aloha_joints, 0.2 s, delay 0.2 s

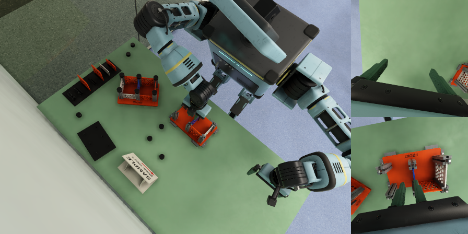R joints 146 10 -115 112 -69 64 87, 387 -4 97, 0 -1 -100, -7 100 -1, 22. L joints 128 73 -89 113 97 -98 41, 439 386 152, 0 0 -100, 0 -100 0, 110. Torso joints 396. Base. Camera 799 163 1028, -34 -21 -91, -67 74 8
[2.236, 1.273, -1.560, 1.977, 1.695, -1.718, 0.715, 1.00, 2.541, 0.180, -1.999, 1.961, -1.207, 1.115, 1.518, 0.20, 0.396, 0.000, 0.000, 0.000]

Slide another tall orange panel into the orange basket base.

[2.234, 1.273, -1.561, 1.977, 1.694, -1.717, 0.715, 1.00, 2.572, 0.472, -2.015, 2.059, -1.231, 1.207, 1.061, 0.20, 0.397, 0.000, 0.000, 0.000]
